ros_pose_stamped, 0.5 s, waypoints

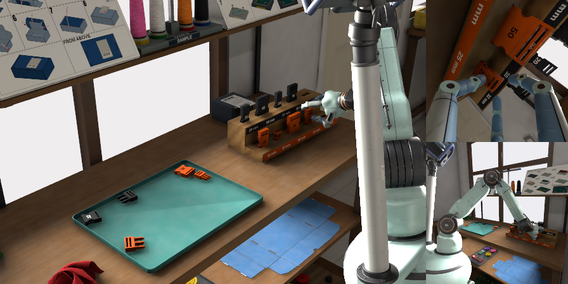R 456 -395 94, 87 -11 -48, 48 4 88, 46, tips 0 -31 146, 27 16 147, -27 16 147. Base. Camera -492 1137 879, 61 -65 -46, -73 -68 -1
pose: {position: {x: 0.4555, y: -0.3954, z: 0.0937}, orientation: {x: 0.616, y: 0.598, z: 0.320, w: 0.400}}
gripper: {position: 0.0459}
thumb: {thumb_x: 0.0000, thumb_y: -0.0309, thumb_z: 0.1464}
index: {index_x: 0.0265, index_y: 0.0159, index_z: 0.1465}
middle: {middle_x: -0.0268, middle_y: 0.0156, middle_z: 0.1466}
base: {forward: 0.0000, left: 0.0000, turn_left: 0.000}

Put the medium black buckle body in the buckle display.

pose: {position: {x: 0.4506, y: -0.2956, z: 0.1438}, orientation: {x: 0.595, y: 0.653, z: 0.260, w: 0.389}}
gripper: {position: 0.0539}
thumb: {thumb_x: 0.0000, thumb_y: -0.0348, thumb_z: 0.1464}
index: {index_x: 0.0306, index_y: 0.0179, index_z: 0.1465}
middle: {middle_x: -0.0307, middle_y: 0.0177, middle_z: 0.1466}
base: {forward: -0.0001, left: 0.0002, turn_left: 0.000}
